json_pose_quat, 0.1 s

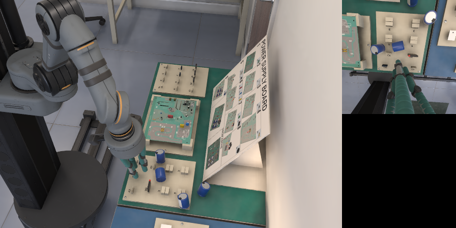R 462 -245 849, 12 11 -99, 72 -69 1, 23. Base. Camera 655 -861 1775, -10 67 -73, 99 15 0
{"arm": {"position": [0.462, -0.245, 0.849], "rotation": [0.027, -0.917, -0.390, -0.075], "gripper": 0.023}, "base": [0.000, 0.000, 0.000]}

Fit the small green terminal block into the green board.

{"arm": {"position": [0.462, -0.245, 0.850], "rotation": [0.040, -0.935, -0.331, -0.120]}}
